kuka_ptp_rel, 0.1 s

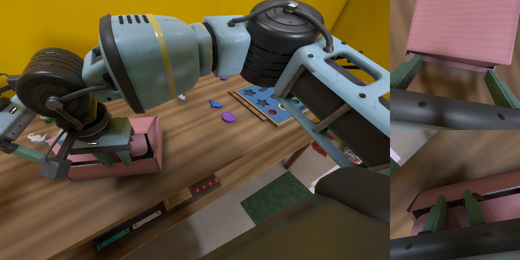R joints 136 5 -96 92 -80 86 104, 465 53 81, 4 -1 -100, 32 95 0, 30. L joints 129 39 -93 78 121 -81 -71, 582 178 85, -15 -45 -88, -95 31 0, 104. Torso joints 305. Base. Head -24 48. Camera 215 -32 404, 61 -27 -74, -41 -91 0

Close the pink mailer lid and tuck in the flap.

R: PTP_REL {A1 -0.13, A2 -0.04, A3 -0.08, A4 -0.09, A5 -0.06, A6 -0.07, A7 -0.05}
L: PTP_REL {A1 1.46, A2 -3.04, A3 0.90, A4 -4.60, A5 0.76, A6 -2.67, A7 -0.23}
SET_torso({t1 0.9})
